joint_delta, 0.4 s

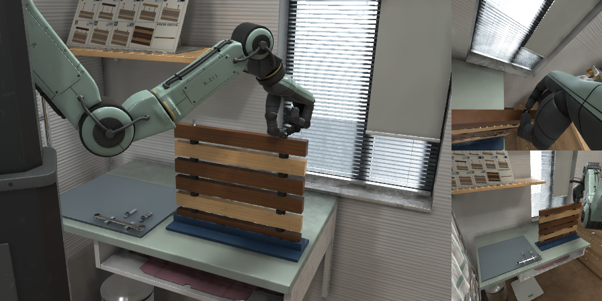R joints 87 27 96 6 -86 -8, 157 -641 1041, 0 -1 -100, 22 -98 1, 2, tips 23 41 129, 25 69 130, 8 54 77, -14 51 69. Torso joints 751. Base. Camera -745 -152 1342, 89 -33 -31, -34 -94 1

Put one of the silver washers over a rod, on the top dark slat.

R500498499500504500501t500498500i500501500m500500500r500500501 B500500500
